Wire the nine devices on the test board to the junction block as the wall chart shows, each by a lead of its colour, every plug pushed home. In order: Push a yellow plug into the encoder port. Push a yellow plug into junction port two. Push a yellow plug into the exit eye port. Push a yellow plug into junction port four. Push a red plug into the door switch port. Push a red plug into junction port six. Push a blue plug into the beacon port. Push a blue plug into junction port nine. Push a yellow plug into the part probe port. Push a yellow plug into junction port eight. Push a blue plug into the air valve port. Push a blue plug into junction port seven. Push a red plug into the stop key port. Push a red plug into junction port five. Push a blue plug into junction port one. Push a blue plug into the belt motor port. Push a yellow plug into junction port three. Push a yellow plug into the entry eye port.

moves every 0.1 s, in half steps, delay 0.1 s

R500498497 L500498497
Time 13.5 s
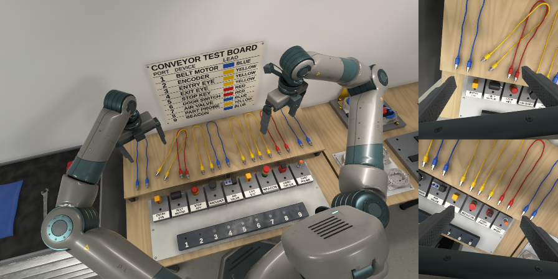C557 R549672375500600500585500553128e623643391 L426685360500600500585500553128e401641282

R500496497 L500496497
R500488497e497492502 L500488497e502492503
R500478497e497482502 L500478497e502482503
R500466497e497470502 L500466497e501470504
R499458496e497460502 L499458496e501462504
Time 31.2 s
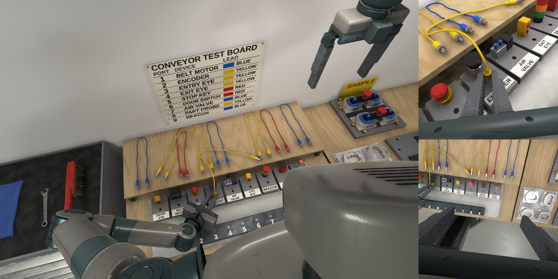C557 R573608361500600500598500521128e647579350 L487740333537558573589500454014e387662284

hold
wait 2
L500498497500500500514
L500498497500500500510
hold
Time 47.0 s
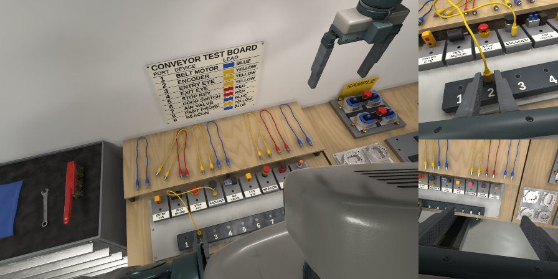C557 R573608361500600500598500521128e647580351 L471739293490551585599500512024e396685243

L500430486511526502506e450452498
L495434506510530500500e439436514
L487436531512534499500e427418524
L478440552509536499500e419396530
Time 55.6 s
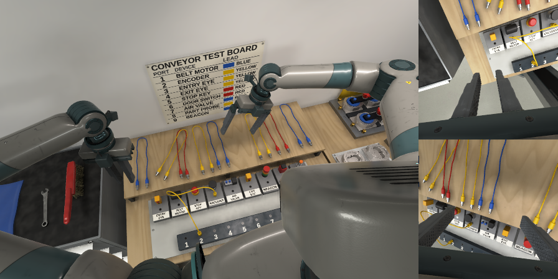C557 R515691377470594482592534521128e618619368 L418668323501599484600500504030e364585269

R530502445479496463500e448492517
R529498451482496467500e451494514
R528492456484498470500e455496512
R527490462488498472500e462500509
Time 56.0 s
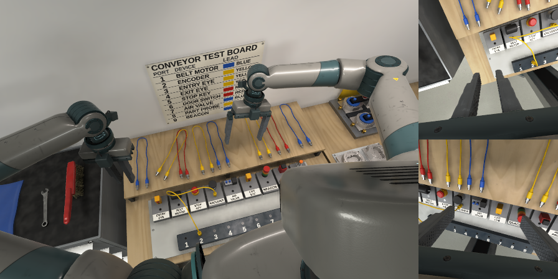C557 R520691369490595471597517519128e610617371 L418668323501599484600500504030e364585269

R524488468490496475500
R522490472491496480500
R518490477493498483500
R516492481495498486500
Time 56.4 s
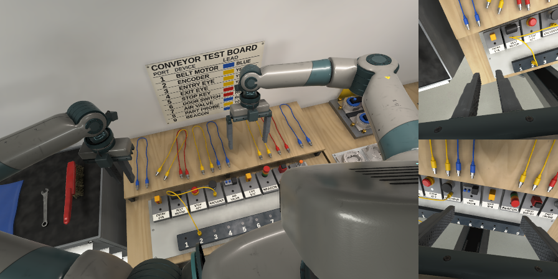C557 R523689364503594465598505520128e605617372 L418668323501599484600500504030e364585269

R512492486496498491500
R510494490497498492500
hold
hold
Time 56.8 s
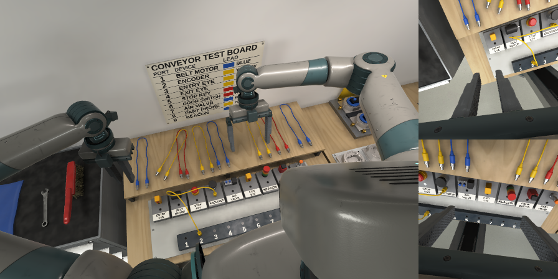C557 R524689362508593463598500521128e603616373 L418668323501599484600500504030e364585269

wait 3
R503496498
R505496497
hold
hold
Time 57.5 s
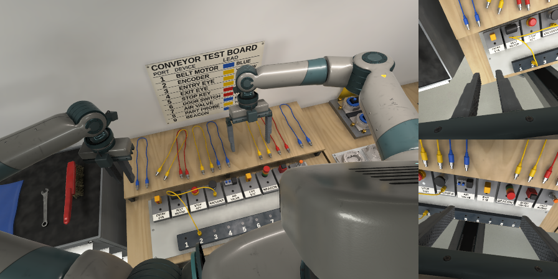C557 R525688362508593463598500522128e603616373 L418668323501599484600500504030e364585269

hold
R493506500498500501460
R482514503498500501460
R469524505498500501460
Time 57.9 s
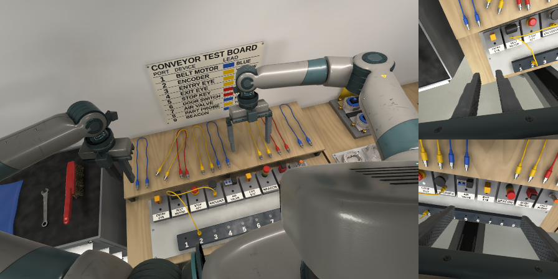C557 R524689362508593463598500522114e603616373 L418668323501599484600500504030e364585269

R460532506498500501460
R452538509497500500460
R446542511497500500460
R440544512497500500482
